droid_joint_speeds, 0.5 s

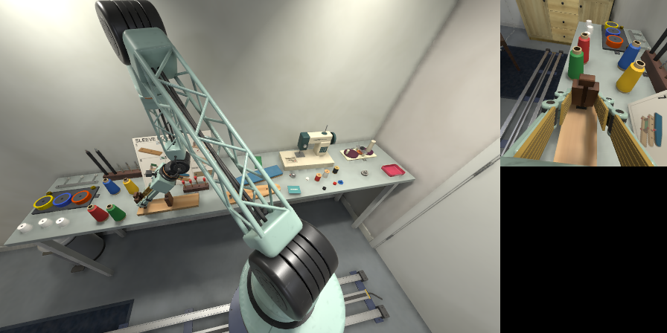R joints 10 55 124 120 47 1, 797 78 91, 49 55 -67, 75 -66 0, 50. Torso joints 218. Base. Camera 30 146 850, 44 -56 -70, -79 -61 0

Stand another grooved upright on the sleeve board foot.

[0.01, 0.02, 0.00, 0.01, 0.01, -0.02, 0.77, 0.000, 0.000, 0.000, 0.000]
